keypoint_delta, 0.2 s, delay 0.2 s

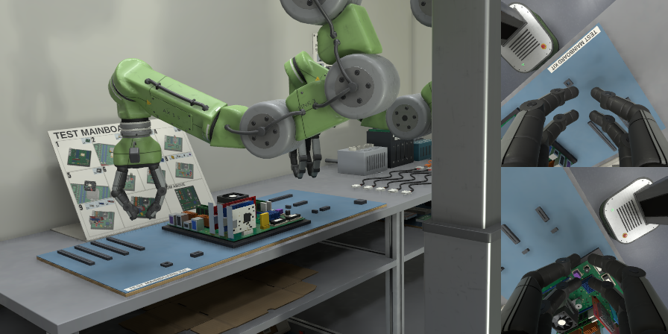R 126 262 1479, -1 100 -2, 22 -2 -98, 9, tips 19 -12 146, 18 12 147, -18 12 147, -18 -12 147. L -229 269 1159, 0 100 0, -100 0 -10, 15, tips 18 16 147, 18 -16 147, -18 -15 147, -18 15 146. Base. Camera 1258, -1 16 99, 100 4 0

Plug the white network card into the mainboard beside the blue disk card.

R582501585510500500493501508t500501500i500500499m500500500r500500500 L500500500505500501496500500i500500500m500501499r500500500 B500500500
